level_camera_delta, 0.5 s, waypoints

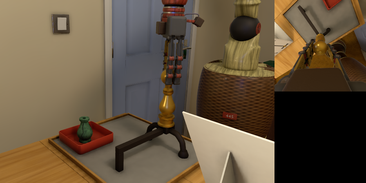R 105 171 749, 0 100 0, -21 0 98, 49. Camera 428, 1 29 96, 100 -3 0

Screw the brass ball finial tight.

R499500499499619500489
